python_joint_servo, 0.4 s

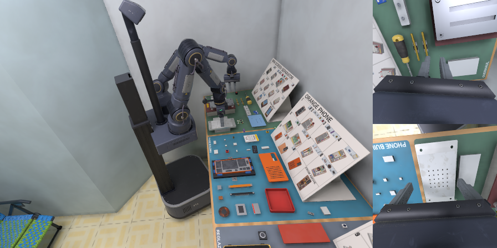R joints 4 15 2 134 -36 37 54, 311 -228 80, 0 0 -100, 42 91 0, 106. L joints -33 56 -17 69 -5 64 77, 550 2 117, -1 0 -100, -79 61 0, 22. Torso joints 497. Base. Camera -143 -1081 766, 21 79 -57, 91 -37 -19
right.servo_j([0.061, 0.257, 0.044, 2.335, -0.633, 0.639, 0.940])
right.gripper.move(0.106)
left.servo_j([-0.580, 0.978, -0.294, 1.208, -0.084, 1.118, 1.351])
left.gripper.move(0.022)
torso.move(0.497)
base.move(0.000, 0.000, 0.000)

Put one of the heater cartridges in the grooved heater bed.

right.servo_j([0.060, 0.269, 0.037, 2.338, -0.646, 0.625, 0.952])
left.servo_j([-0.532, 1.136, -0.334, 1.062, -0.028, 1.090, 1.512])
